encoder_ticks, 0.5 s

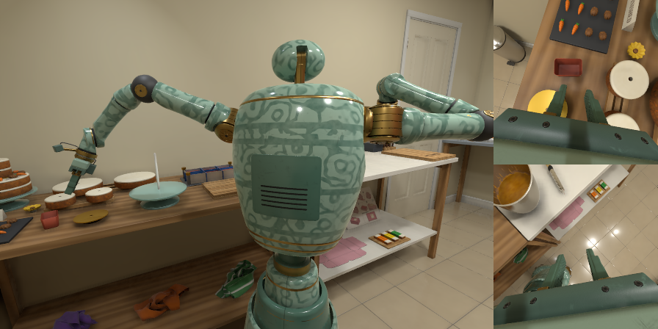R joints 84 68 -43 135 138 -135 96, 409 -293 1110, 40 2 -91, 25 -96 9, 40. L joints 47 130 -121 72 137 -41 77, -178 786 961, -40 27 -88, 66 75 -7, 35. Torso joints 296. Base. Camera -697 -114 1222, 91 35 -22, 35 -93 -3
3003,2822,1562,3585,3622,514,3140,40,2584,3526,667,2872,3603,1581,2927,35,296,0,0,2048

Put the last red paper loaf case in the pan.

2998,2822,1564,3585,3617,516,3137,40,2751,3478,535,2731,3550,1556,3052,35,297,0,0,2048
